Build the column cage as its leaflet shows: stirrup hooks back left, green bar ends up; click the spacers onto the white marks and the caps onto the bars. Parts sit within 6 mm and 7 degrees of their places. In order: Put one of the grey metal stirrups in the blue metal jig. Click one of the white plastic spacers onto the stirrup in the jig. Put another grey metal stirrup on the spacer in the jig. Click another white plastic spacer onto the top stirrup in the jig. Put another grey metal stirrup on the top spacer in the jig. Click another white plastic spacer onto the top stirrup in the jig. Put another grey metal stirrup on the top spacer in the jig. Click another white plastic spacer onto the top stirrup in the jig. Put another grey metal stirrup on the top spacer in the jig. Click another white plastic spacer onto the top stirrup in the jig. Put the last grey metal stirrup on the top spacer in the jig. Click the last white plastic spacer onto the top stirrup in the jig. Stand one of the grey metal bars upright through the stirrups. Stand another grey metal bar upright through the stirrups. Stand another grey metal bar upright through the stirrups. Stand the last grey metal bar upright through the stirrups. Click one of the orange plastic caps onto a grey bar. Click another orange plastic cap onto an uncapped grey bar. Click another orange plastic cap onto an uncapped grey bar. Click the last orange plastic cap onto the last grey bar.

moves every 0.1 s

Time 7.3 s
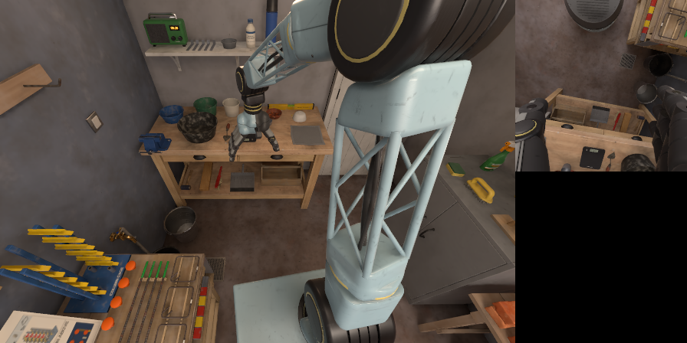C547 R496634404500600500401500484152t500408676i530590678m500590678r470590678e536509312

B500500553
R499499499 B500500558
B500500562
B500500566
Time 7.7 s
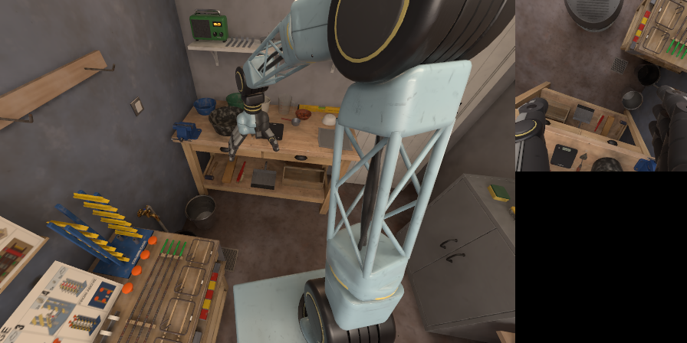C547 R495634404500600500401500484152t500408676i530590678m500590678r470590678e537509312

R500500500 B500500570
B500500574
B500500577
B500500579
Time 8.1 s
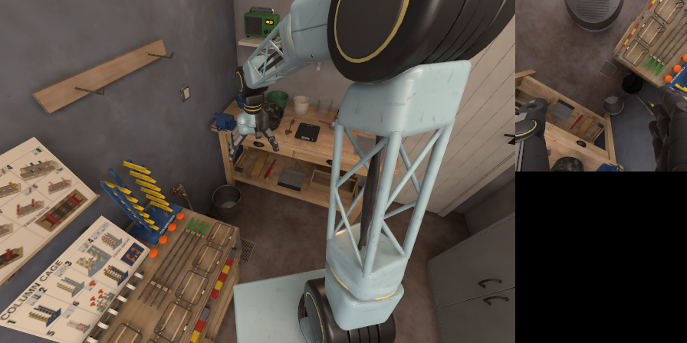C547 R495634404500600500401500484152t500408676i530590678m500590678r470590678e535509311

B500500581
B500500583
B500500584
R499500499 B500500585
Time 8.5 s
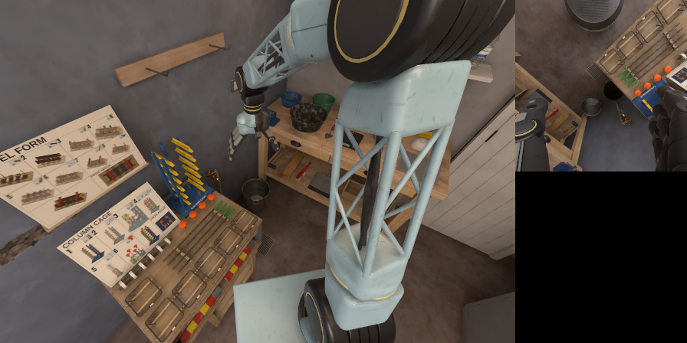C547 R495634404500600500401500484152t500408676i530590678m500590678r470590678e537509312

B500500586
R500500500 B500500585
B500500584
B500500583
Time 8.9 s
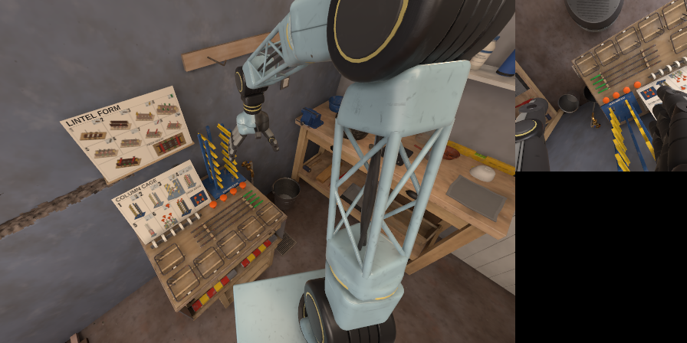C547 R495634404500600500401500484152t500408676i530590678m500590678r470590678e537509312

B500500582
B500500580
B500500578
B500500575
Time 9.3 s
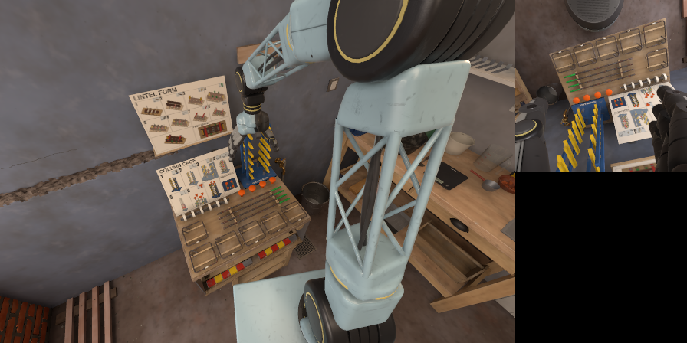C547 R495634404500600500401500484152t500408676i530590678m500590678r470590678e537509312

B500500571
B500500567
B500500563
R501500500 B500500559
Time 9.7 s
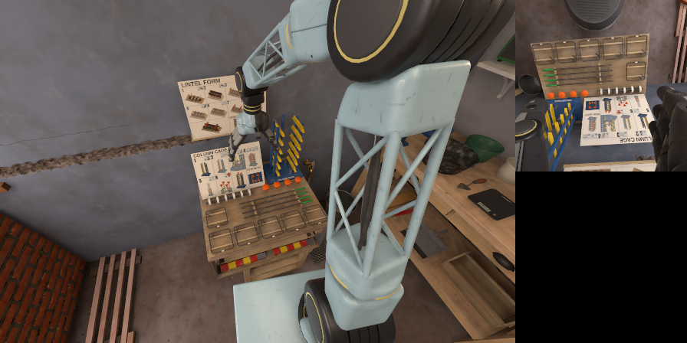C547 R495634404500600500401500484152t500408676i530590678m500590678r470590678e537509312

B500500555
B500500550
B500500544
R501500500 B500500539
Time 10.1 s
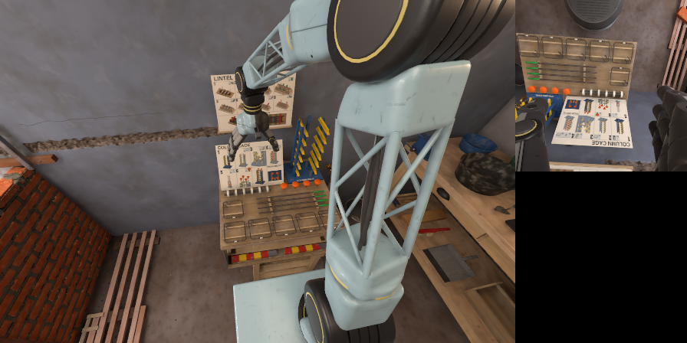C547 R495634404500600500401500484152t500408676i530590678m500590678r470590678e536509312

B500500533
B500500527
R501499500 B500500521
B500500515
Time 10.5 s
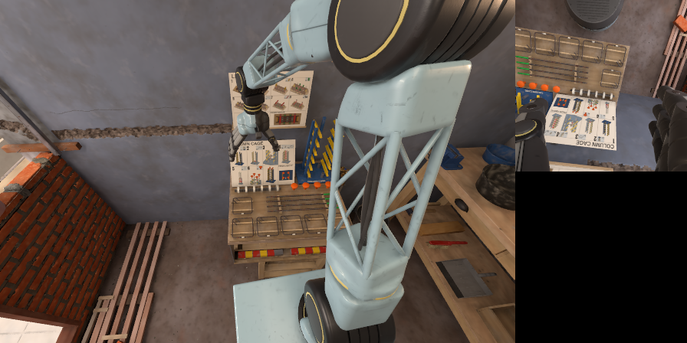C547 R496634404500600500401500484152t500408676i530590678m500590678r470590678e536509312

R502500501 B500500509
hold
hold
hold
hold
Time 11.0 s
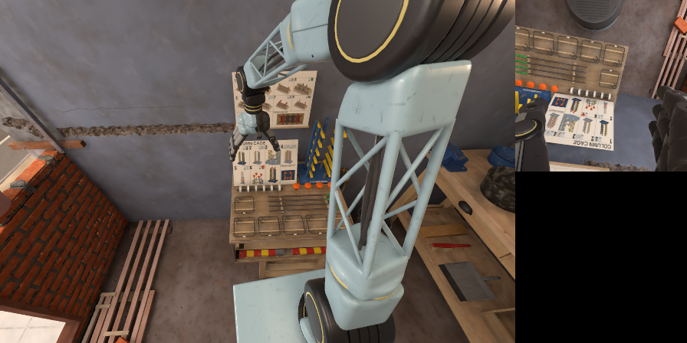C547 R496634405500600500401500484152t500408676i530590678m500590678r470590678e536509312

R511510497501504501500t500502500i500498500m500498500r500498500
R523521494501509502500t500506500i500494500m500494500r500494500
R533529492502512502500t500509500i500491500m500491500r500491500
R535530492502513502500t500510500i500490500m500490500r500490500
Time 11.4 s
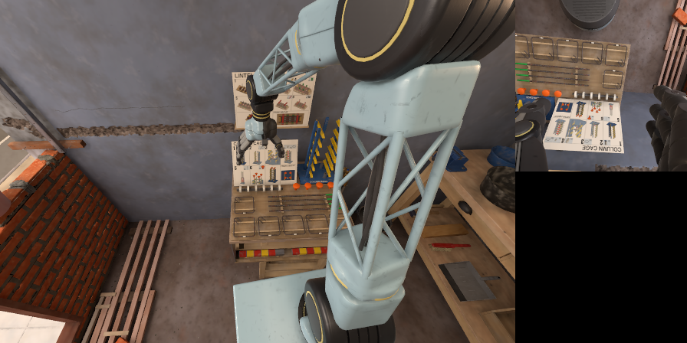C547 R504641403498600502400498494147t500413677i530584679m500584679r470584679e537508311

R534531491502513502500t500510499i500490499m500490499r500490499
R534531491502513503500t500508499i500490499m500490499r500490499
R534531491502513503500t500507500i500489500m500489500r500489500
R535531492502513502500t500506500i500489500m500489500r500489500
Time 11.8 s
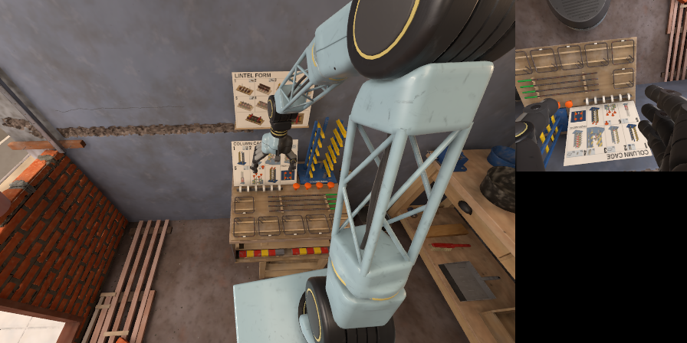C547 R516653400495600505401495511126t500423676i530572678m500572678r470572678e541508312

R534531492502513502500t500507500i500489500m500489500r500489500
R534531491502513502500t500508500i500489500m500489500r500489500
R535531491501513502500t500508499i500489500m500489500r500489500
R535531491501513502500t500509499i500488500m500488500r500488500
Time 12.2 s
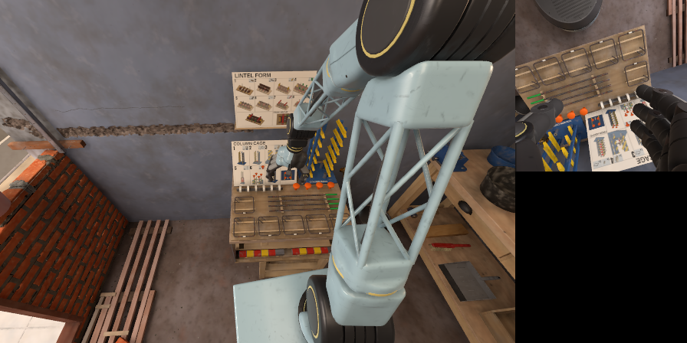C547 R532667396493599508405491531102t500432676i530557678m500557678r470557678e545510316

R534531492501513501500t500509500i500488500m500488500r500488500
R534531492501513501500t500510500i500488500m500488500r500488500
R534531491501513501500t500510500i500489500m500489500r500489500
R535531492502513502500t500511500i500488500m500488500r500488500
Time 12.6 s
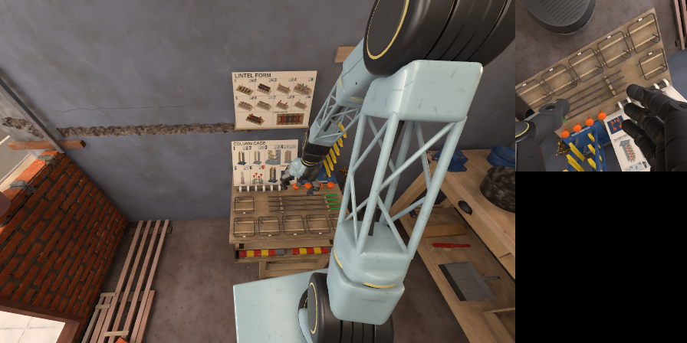C547 R544679393493599510412489546081t500441676i530545678m500545678r470545678e551513324

R534531491502513502500t500510500i500488500m500488500r500488500
R534531491501513501500t500510500i500488500m500488500r500488500
R534531491501513501500t500511500i500488500m500488500r500488500
R534531492501513501500t500512500i500488500m500488500r500488500
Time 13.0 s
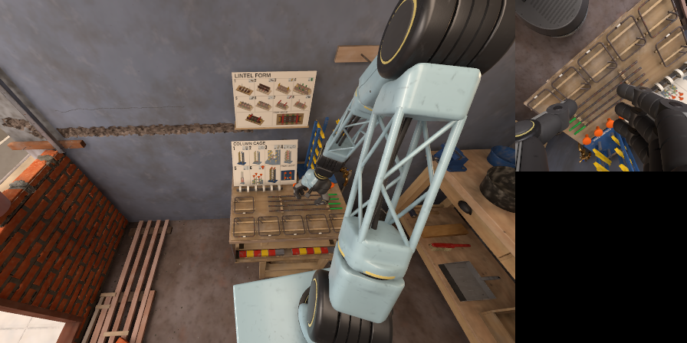C547 R560693389493599514424485564053t500454676i530529678m500529678r470529678e562519332

R535531491502513501500t500512500i500488500m500488500r500488500
R534531491502513502500t500512500i500495500m500495500r500495500
R533531491502513502500t500512500i500495500m500495500r500495500
R534531492503513502500t500512500
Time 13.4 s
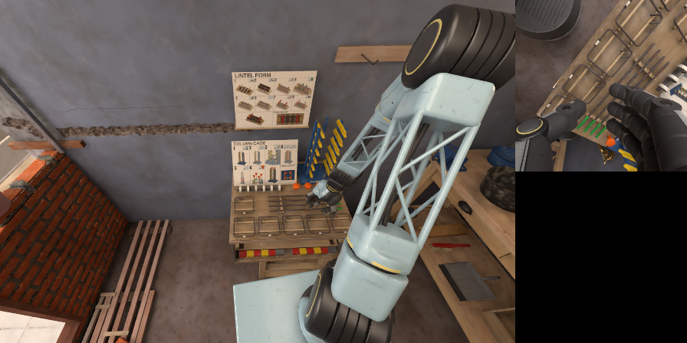C547 R574706386493598517438482576029t500467676i530520678m500520678r470520678e580528339

R534531491503513502500t500513500
R534531491503514502500t500503499i500497499m500497499r500497499
R534531491503514502500t500511496i500493498m500493498r500493498
R534531491504513502500t500502500i500500501m500500501r500500501
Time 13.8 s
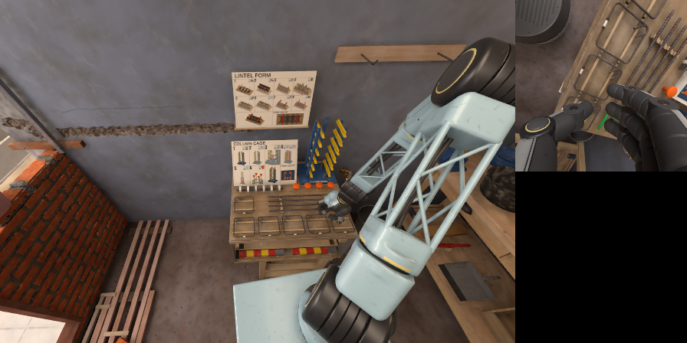C547 R587718383494597522452478585017t500476676i530517678m500517678r470517678e602540340

R535531491504513502500t500501500i500501500m500501500r500501500
R535531491504513503500t500508498i500498499m500498499r500498499
R534531492504513503500t500501501i500502500m500502500r500502500e557539477
R534531491504513503500e554540474
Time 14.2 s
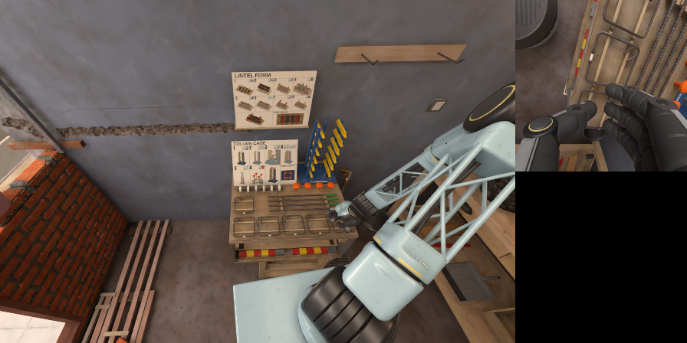C547 R603732379495596528472472592008t500483674i530514677m500514677r470514677e626555333

R534531491504513502500e549539473
R533530491503513502500t500499501e544539472
R530528492502512502500e536535475
R526523493502510502500e527529479
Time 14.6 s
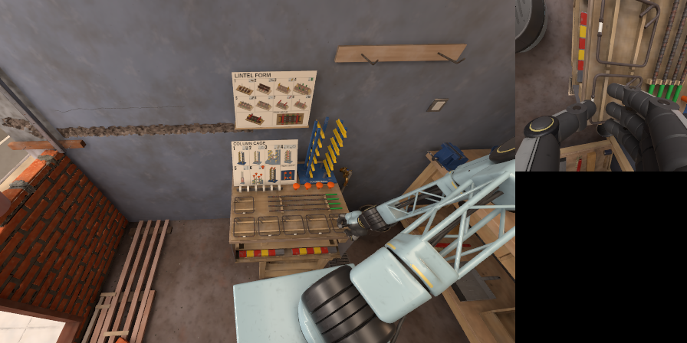C547 R616745376497595533490467594013t500480676i530517678m500517678r470517678e643571323

R515514496502506501500
hold
hold
hold
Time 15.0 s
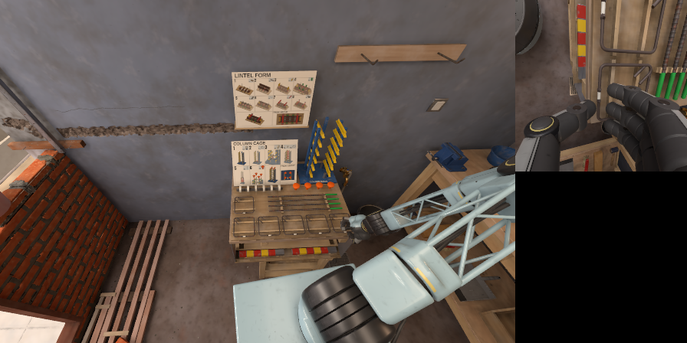C547 R620748375498594534496466594013t500480676i530517678m500517678r470517678e648575319

hold
hold
R498511501
R497522503
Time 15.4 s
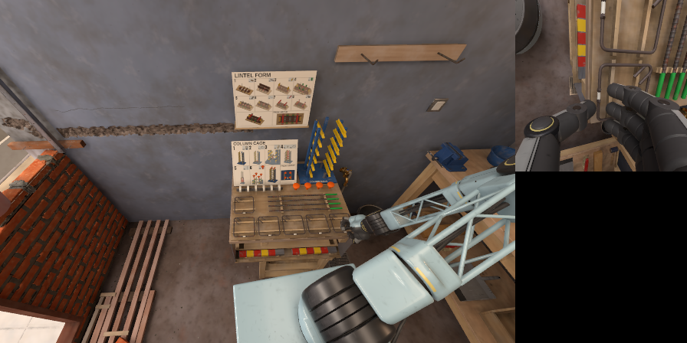C547 R620748375498594534495466594013t500480676i530517678m500517678r470517678e648576320

R497527505
R499521506
R499512503
hold
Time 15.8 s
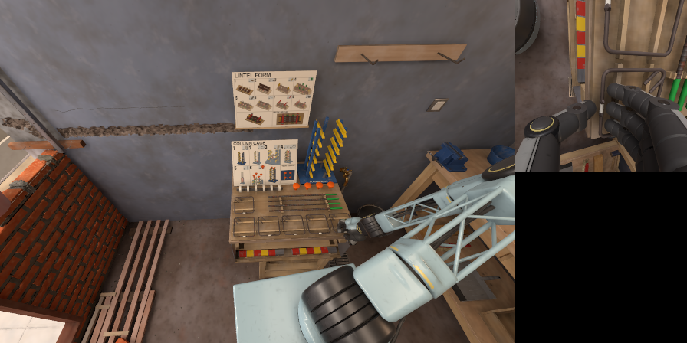C547 R619758377498594534495466594013t500480676i530517678m500517678r470517678e650585323

R500500500
Rt500502500i500499500m500499500r500499500
Rt500505500i500495500m500495500r500495500
Rt500505500
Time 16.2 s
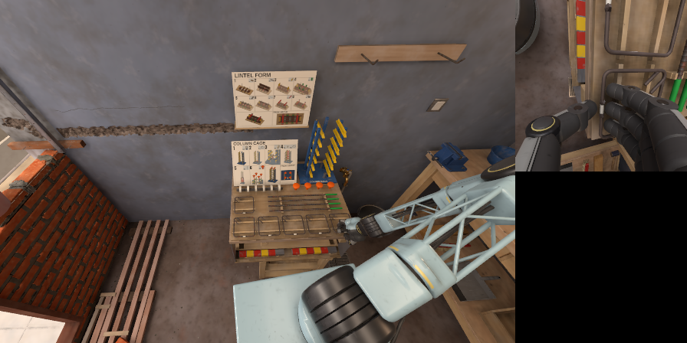C547 R619758377498594534495466594009t500483676i530515678m500515678r470515678e650586324

Rt500505500i500495500m500495500r500495500
Rt500505500i500495500m500495500r500495500
Rt500501500i500495500m500495500r500495500
Rt500507497i500497499m500497499r500497499
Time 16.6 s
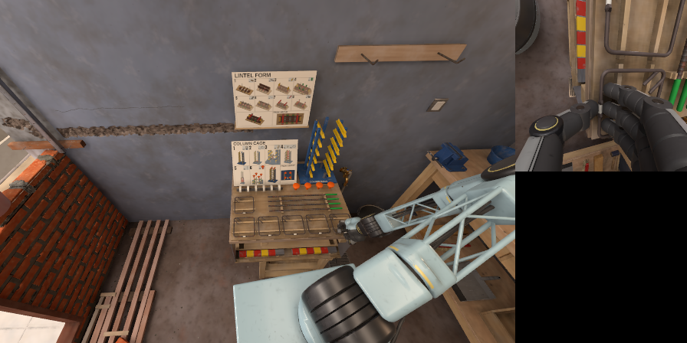C547 R619758377498594534495466594004t500484677i530511679m500511679r470511679e650585324

Rt500520490i500491495m500491495r500492495
Rt500531483i500486493m500486493r500486493
Rt500532481i500484492m500484492r500484492
Rm500483492r500483492
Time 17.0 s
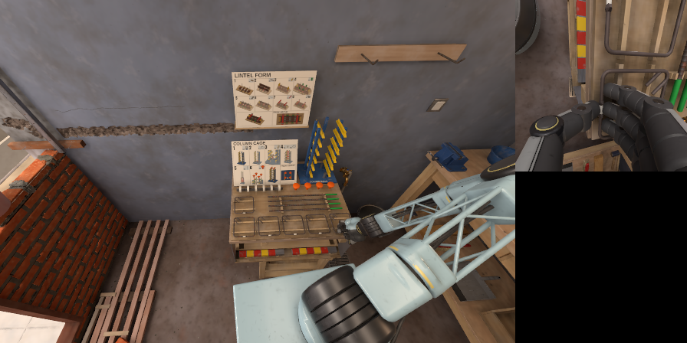C547 R619758377498594534495466594000t500487675i530511678m500511678r470511677e650585324

Ri500483492
hold
Rt500530483
hold
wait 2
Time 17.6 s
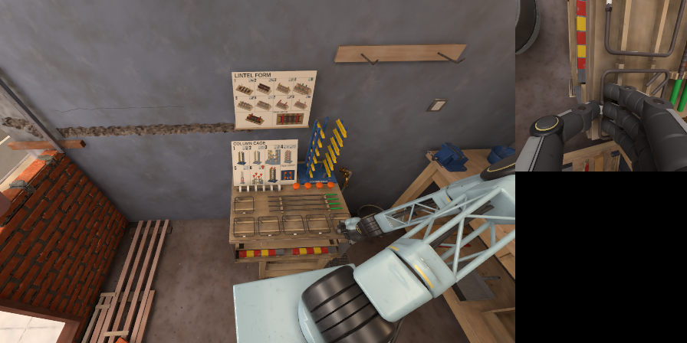C547 R619758377498594534495466594000t500488675i530511678m500511678r470511677e650585324

R500484501
R499469504
R495464514
R490470526
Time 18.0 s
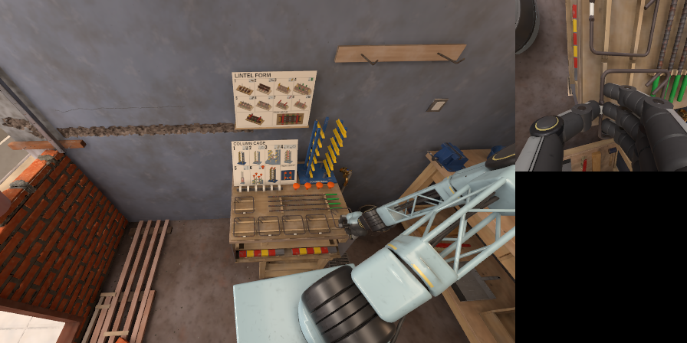C547 R618747381498594534495466594000t500488675i530511678m500511678r470511677e645575325

R487481541499500501500
R484491550499500502500e471491537
R483496555499500502500
R483497555500500502500
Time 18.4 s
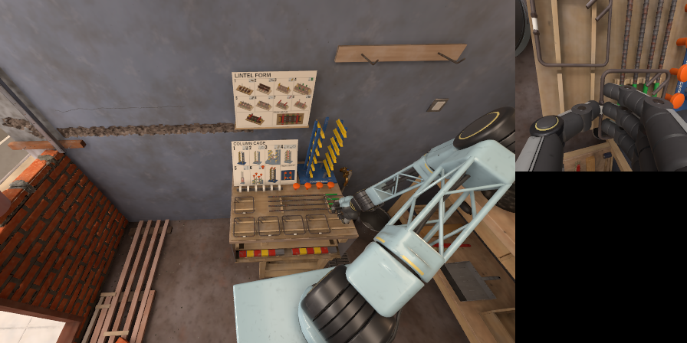C547 R612744401496594533496467594000t500488675i530511678m500511678r470511677e632570339

R483497555
R483498554501500499500
R486499555
R489500555501500498500
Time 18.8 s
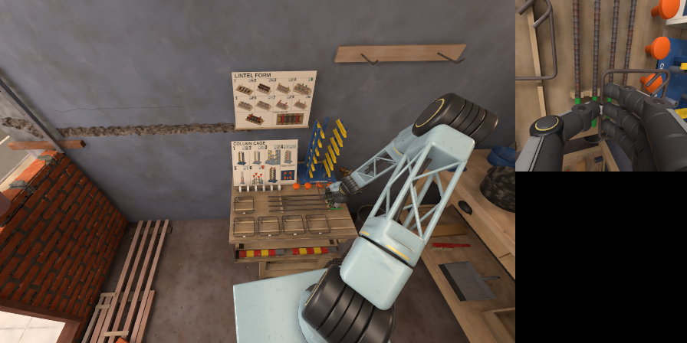C547 R606743424496594533496467594000t500488675i530511678m500511678r470511677e616570356

R493501547501500498500
R496501537
R499501520
R500500507
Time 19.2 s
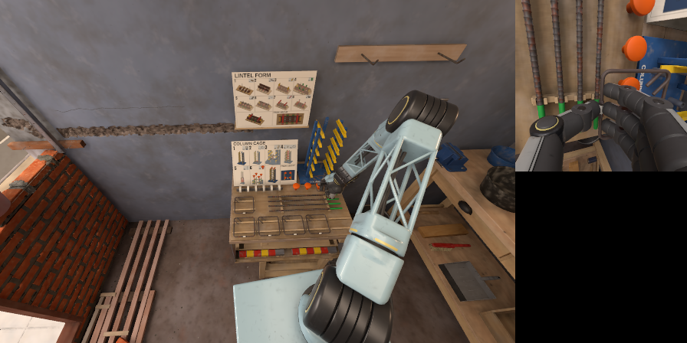C547 R604744436498594533496467594000t500488675i530511678m500511678r470511677e604573366

hold
R500499499
R500500502
R500501515499500500500
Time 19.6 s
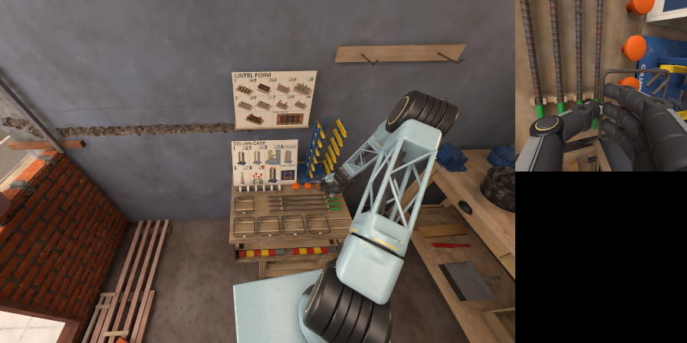C547 R604744437498594534496466594000t500488675i530511678m500511678r470511677e604573366

R500502529497500500500
R498502543496500500500
R497501550496500499500
R498500551
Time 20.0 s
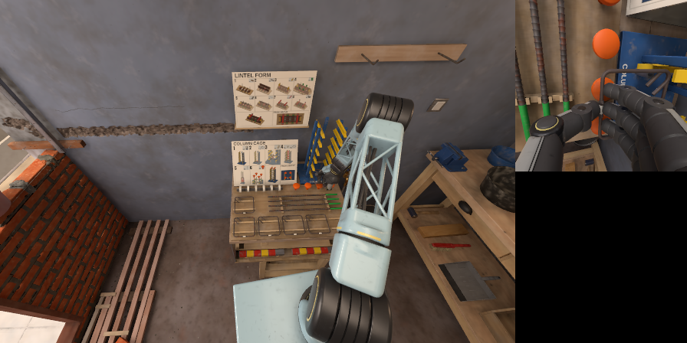C547 R604745455498596528495472596000t500488675i530511678m500511678r470511677e587579377

R497500548
R498501542501501500500
R498501537502500500500
R498502528
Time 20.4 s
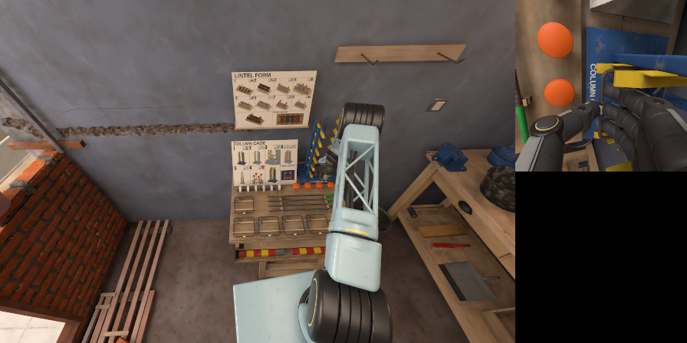C547 R603746472498596529495471596000t500488675i530511677m500511678r470511677e577589384

R499502521t500524488i500486494m500486494r500486494
R499501512t500509496i500495498m500495498r500495498
R499500506t500499500i500501500m500501500r500501500
hold
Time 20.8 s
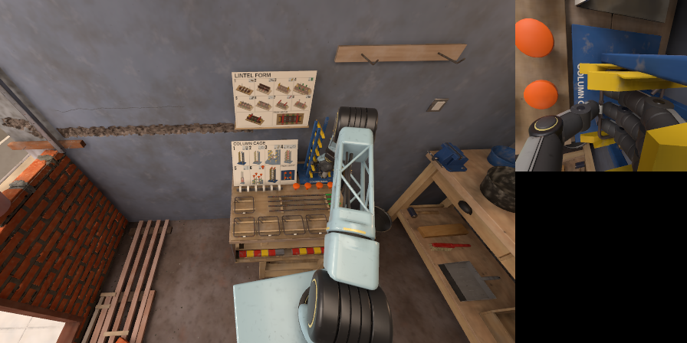C547 R602746477498596529495471596002t500486675i530512678m500511678r470511678e575593386

Rm500501500r500501500
R501500499t500500499i500500499r500501500
Rt500498500i500502500m500502500r500503500
Rt500497499i500503499m500504499r500504499
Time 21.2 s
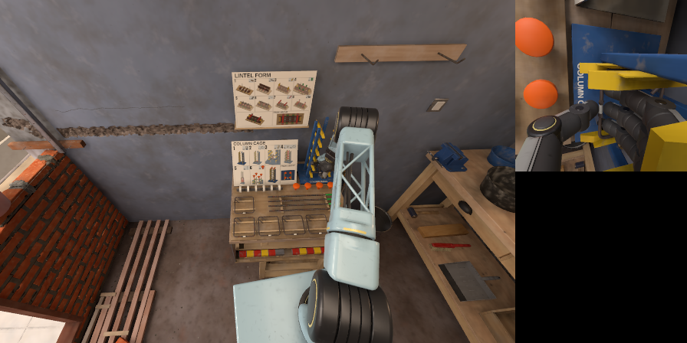C547 R603746477498596530495470595006t500484675i530514678m500514678r470514678e575593386

Rt500497500i500503500r500503500
Rt500498500m500503500
Ri500502501
Rt500499501
Rr500501500
Rt500499500
Rt500499500
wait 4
R499499500
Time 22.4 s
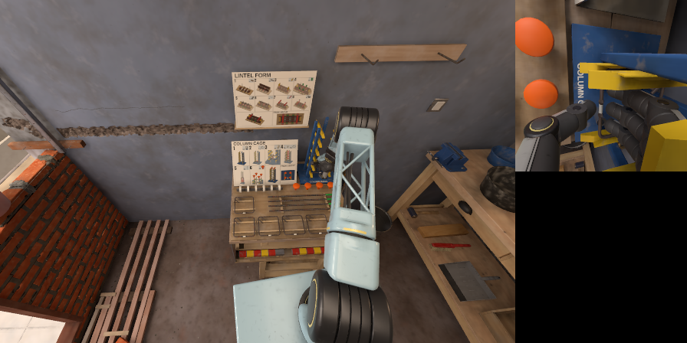C547 R603746477498595530495470595013t500481676i530517678m500517678r470517678e575593386

hold
hold
hold
R501491494503501500500t500496500i500504500m500504500r500503500
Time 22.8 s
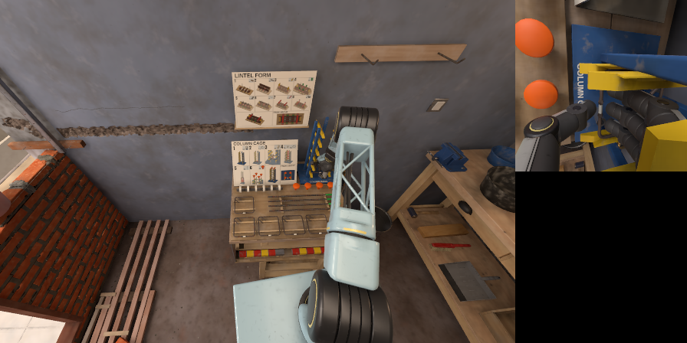C547 R602746476498595530495470595013t500481676i530517678m500517678r470517678e575592386

R501482485505501500500t500493500i500507500m500507500r500507500
R502481471503500500500t500490500i500510500m500510500r500510500
R500490460499499500500t500489500i500511500m500511500r500511500
R500497452496499500500t500488500i500512500m500512500r500512500
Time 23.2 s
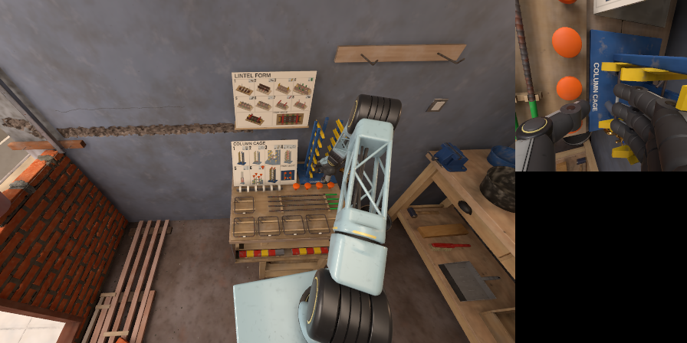C547 R603740466498594533496467594031t500472676i530526678m500526678r470526678e582581380

R498497449496499499500t500490500i500510500m500510500r500510500
R491496455496500499500
R479498466496500500500
R462501481495500501500
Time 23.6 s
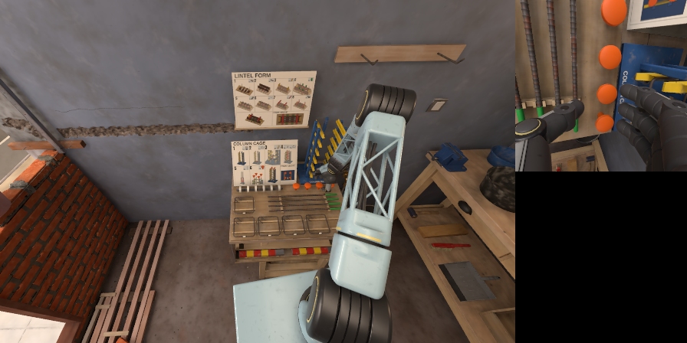C547 R597739447499596528495472596050t500462676i530536678m500536678r470536678e584571375

R450502492496500501500
R443503498496500500500
R442503499497500500500
R442502500497500500500
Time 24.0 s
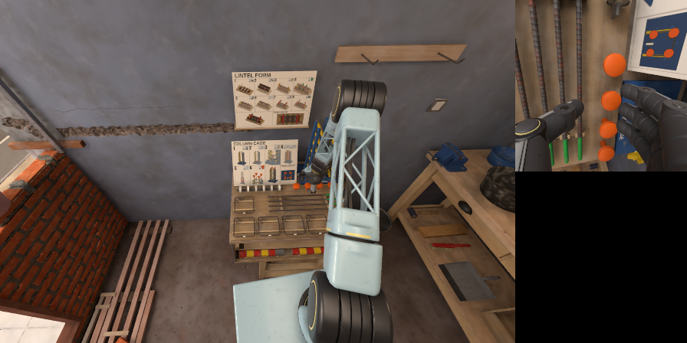C547 R575740445498597524495476597051t500462676i530536678m500536678r470536678e567569379

R443502500
R442502500
R443503500
R443506502e447505503
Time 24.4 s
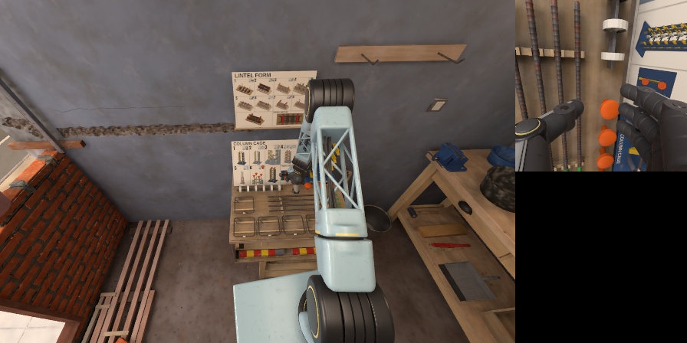C547 R551741446498597523495477597051t500462676i530536678m500536678r470536678e547569381

R446509506e446511503
R455513510e455515504
R468513511e468517504
R483508509e484511503
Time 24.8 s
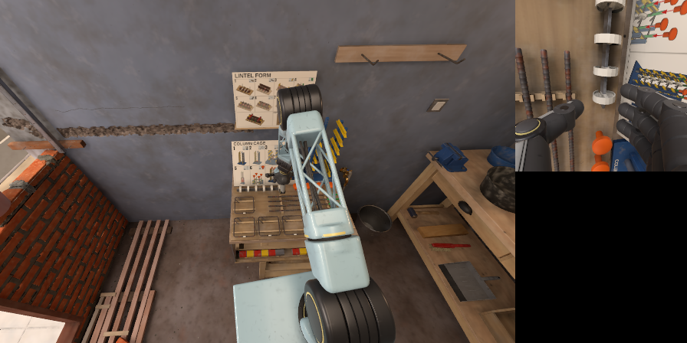C547 R534746449499597522495478597051t500462676i530536678m500536678r470536678e528575382

Re496504501
hold
R501500499500500500500
hold
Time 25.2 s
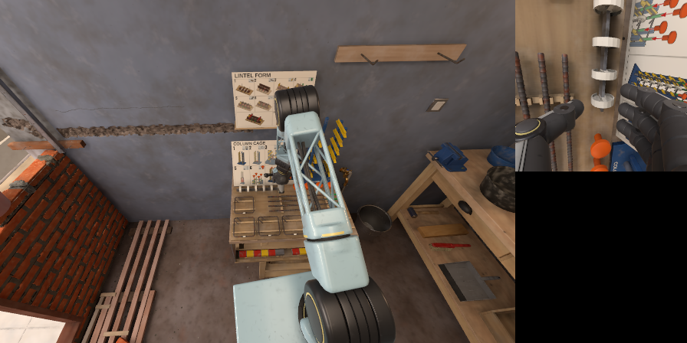C547 R533747450499597522495478597051t500462676i530536678m500536678r470536678e526576382

hold
R501500500
hold
R502500500
